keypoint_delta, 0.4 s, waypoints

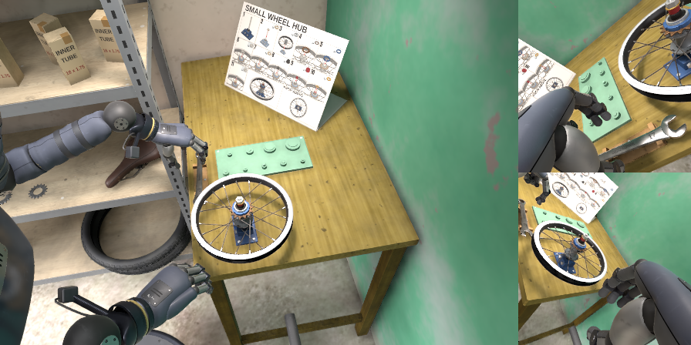R -185 705 293, 15 97 22, 56 -26 79, 40, tips 15 20 124, 21 75 125, 4 74 126, -12 75 122, -27 77 109. L -240 799 700, 11 99 2, -97 11 -20, 53, tips 15 -13 124, 24 -81 126, 6 -81 126, -10 -40 66, -21 -39 60. Base. Camera 897, -5 77 63, 100 6 0

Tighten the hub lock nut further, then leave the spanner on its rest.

R500500500498501497503499504t500499500i500500500m500500500r500499500l500500500 L495443499494501498503500500t500501500i500499500m500499500r500500500l500500500 B500500500
